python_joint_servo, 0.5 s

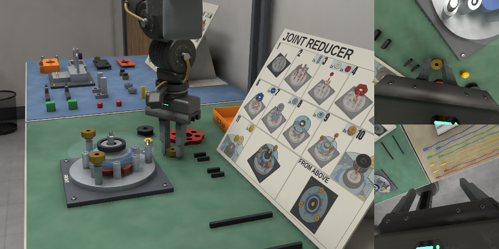R joints 143 32 -131 90 -84 42 134, 517 -350 370, 0 0 -100, 0 -100 0, 110. L joints 98 20 -127 80 -58 13 18, 594 236 17, 0 0 -100, -73 68 0, 27. Torso joints 746. Base. Camera 479 -656 398, 15 93 -34, 99 -16 1
right.servo_j([2.493, 0.567, -2.292, 1.575, -1.462, 0.737, 2.336])
right.gripper.move(0.110)
left.servo_j([1.714, 0.356, -2.214, 1.395, -1.008, 0.228, 0.309])
left.gripper.move(0.027)
torso.move(0.746)
base.move(0.000, 0.000, 0.000)

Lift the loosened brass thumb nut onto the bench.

left.servo_j([1.713, 0.355, -2.216, 1.395, -1.005, 0.227, 0.301])
left.gripper.move(0.041)
